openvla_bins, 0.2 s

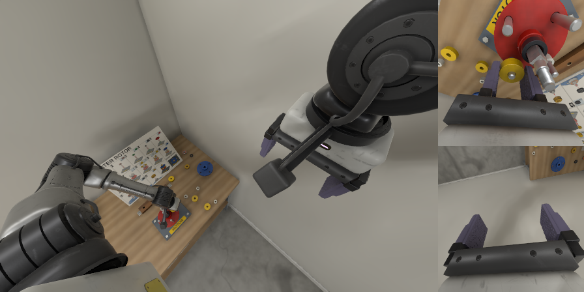R 126 29 242, 0 55 83, -74 -56 37, 94. L -242 318 792, 0 55 83, -98 -17 11, 37. Base. Camera 960, 0 -55 -83

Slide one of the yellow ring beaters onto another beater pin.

128 128 128 128 128 128 255 128 135 139 128 128 128 84 128 128 128
